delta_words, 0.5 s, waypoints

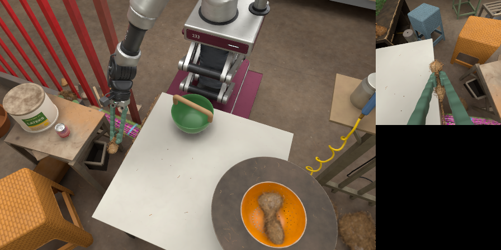R -265 866 474, -19 80 -57, -95 1 32, 2. Camera 1519, 0 85 52, 100 0 0

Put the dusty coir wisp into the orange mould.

R right 177 up 26 near 86 ccw 17 open 2
